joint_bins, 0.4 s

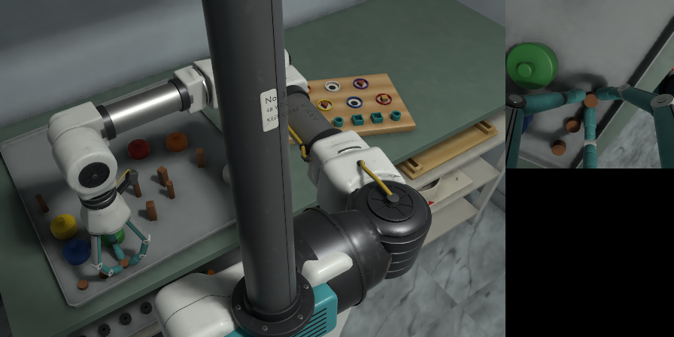R joints 99 10 -88 105 -91 92 90, 397 111 17, 0 0 -100, -100 -8 0, 15, tips 0 -12 199, 13 8 200, -13 8 200. Torso joints 218. Base. Camera -164 134 836, 59 -33 -74, -49 -87 0

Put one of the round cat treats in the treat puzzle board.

138 143 139 135 142 138 120 0 128 128 128 128 128 128 128 128 128 128 128 128 128
